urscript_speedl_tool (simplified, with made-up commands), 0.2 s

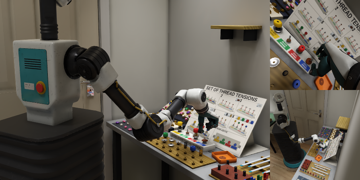R 334 535 1550, 0 100 0, 71 0 71, 22, tips 16 21 106, 17 73 108, 7 44 74, -10 41 66, -21 39 59. Base. Camera 617, 0 20 98, 100 1 0

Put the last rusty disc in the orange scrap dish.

speedl(in_tool([0.008, 0.004, 0.093, 0.00, 0.00, 0.00]), a=5)
rq_move(196)
set_thumb([0.000, 0.000, 0.000])
set_index([0.000, 0.000, 0.000])
set_middle([0.000, 0.000, 0.000])
set_ring([0.000, 0.000, 0.000])
set_little([0.000, 0.000, 0.000])
set_base([0.000, 0.000, 0.00])
